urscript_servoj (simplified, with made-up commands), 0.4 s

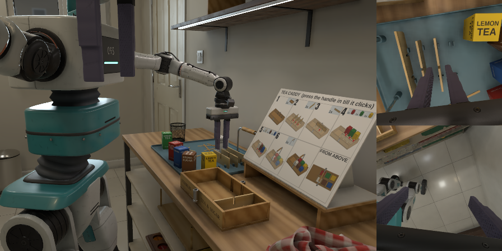R joints 165 74 -125 117 124 -115 45, 288 -359 417, 0 0 -100, 0 -100 0, 128. L joints 83 67 -99 92 87 -75 -34, 459 407 85, 0 0 -100, -87 -50 0, 26. Torso joints 400. Base. Camera 454 -798 432, -11 97 -21, 99 11 1
right: servoj([2.8744, 1.2962, -2.1764, 2.0429, 2.1722, -2.0113, 0.7808])
right: rq_move(0)
left: servoj([1.4529, 1.1607, -1.7320, 1.6051, 1.5165, -1.3015, -0.5933])
left: rq_move(203)
set_torso([0.400])
set_base([0.000, 0.000, 0.0000])

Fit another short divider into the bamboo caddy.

right: servoj([2.8737, 1.2953, -2.1766, 2.0425, 2.1722, -2.0109, 0.7807])
left: servoj([1.4378, 1.1553, -1.7342, 1.5967, 1.5106, -1.2850, -0.5972])
set_base([0.000, 0.000, 0.0001])
